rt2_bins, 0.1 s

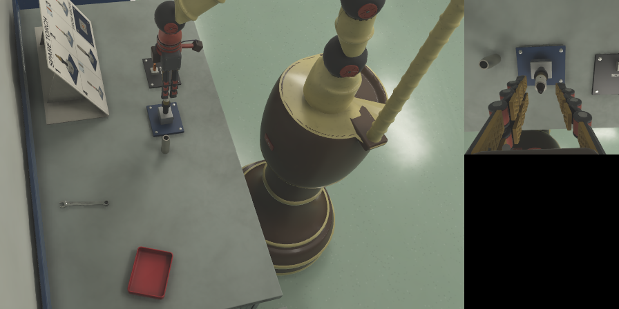R 513 -171 173, -1 1 -100, -16 -99 -1, 40. Base. Camera 932 759 1432, -33 -43 -84, -90 42 14

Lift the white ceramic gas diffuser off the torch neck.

0 128 128 122 128 128 128 177 128 128 128
